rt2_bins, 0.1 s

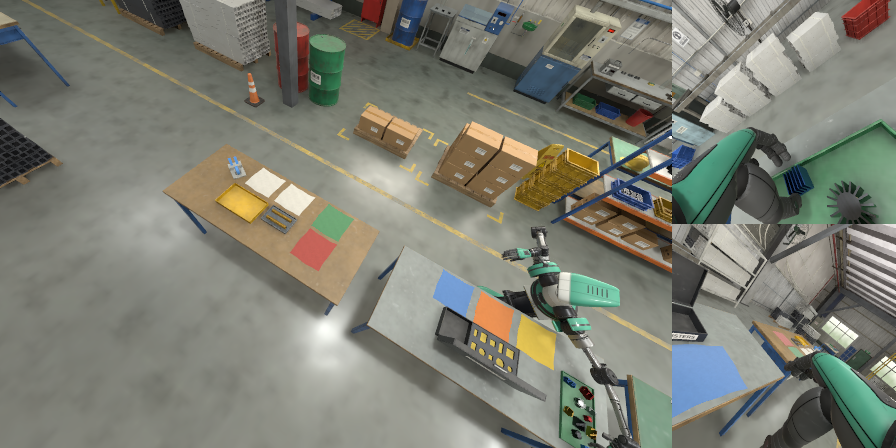R 498 -250 316, 43 0 -90, 90 0 43, 96, tips 15 -12 123, 21 106 124, 4 106 125, -13 107 122, -28 104 102. L 221 901 48, -1 0 -100, -44 -90 0, 44, tips 15 -18 124, 24 -76 125, 6 -77 125, -10 -40 66, -21 -39 59. Base. Camera 1999 286 1737, -13 -49 -86, -99 4 12

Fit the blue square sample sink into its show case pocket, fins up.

0 128 128 128 128 128 128 0 128 128 128 128 128 128 128 128 128 128 128 128 128 128 128 128 128 126 128 128 128 138 128 128 128 128 128 128 128 128 128 128 128 128 128 128 128 128 128 128
